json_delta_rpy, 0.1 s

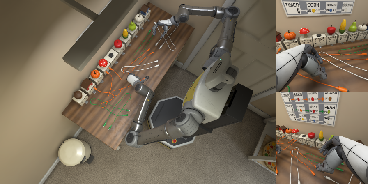R 518 -333 203, 0 54 -84, 100 0 0, 40, tips 14 23 134, 25 79 135, 6 79 135, -11 80 131. L 523 -1 69, 0 -53 -85, -100 1 0, 4, tips 17 -36 122, 19 -66 124, 7 -47 80, -11 -43 71. Base. Camera 302 523 1513, 9 -28 -96, -87 -49 6

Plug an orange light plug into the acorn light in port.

{"left": {"position": {"x": -7.9, "y": -2.9, "z": -2.9}, "rotation": {"roll": -0.3, "pitch": 0.1, "yaw": -3.9}}}
